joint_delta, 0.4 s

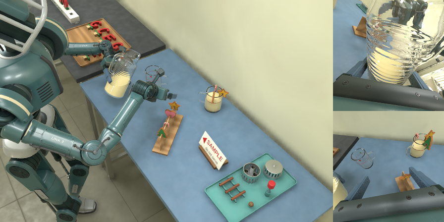R joints 60 5 -62 81 -123 58 -4, 533 158 171, 31 68 -66, 92 -40 1, 110. L joints -34 38 26 120 -64 66 -46, 323 260 129, 43 -86 -26, -70 -50 51, 97. Torso joints 488. Base. Camera 626 -911 1176, -5 69 -72, 100 7 0

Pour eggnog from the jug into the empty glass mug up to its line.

R499501500502499500501500 L501504498496519504526490 B500500500
